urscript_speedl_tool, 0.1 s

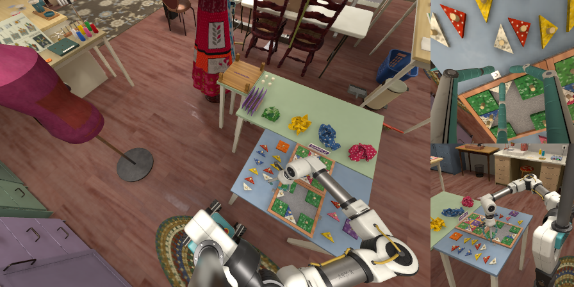R 362 974 219, 0 100 0, 100 0 6, 37, tips 0 -25 199, 21 12 199, -21 13 199. Base. Camera 1035, -1 89 46, 100 1 0

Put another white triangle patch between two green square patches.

speedl(in_tool([0.109, -0.073, 0.048, -0.01, -0.01, 0.05]), a=5)
rq_move(201)
set_thumb([0.000, 0.000, 0.000])
set_index([0.000, 0.000, 0.000])
set_middle([0.000, 0.000, 0.000])
set_base([0.000, 0.000, 0.00])
